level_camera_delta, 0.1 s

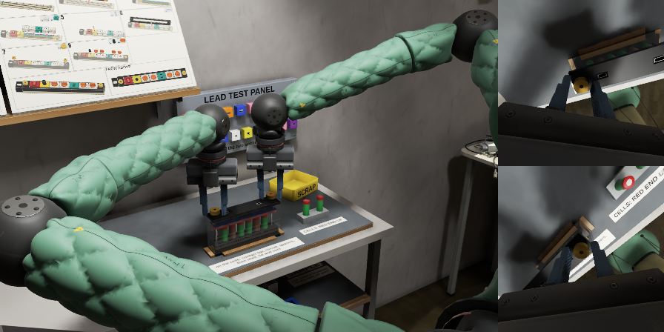R 39 526 1080, 0 100 0, 100 0 -7, 33. L -94 527 1004, 0 100 0, 100 0 -3, 33. Camera 656, -1 39 92, 100 3 0

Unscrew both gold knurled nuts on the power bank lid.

R500500500500500500500 L500500500500500500500
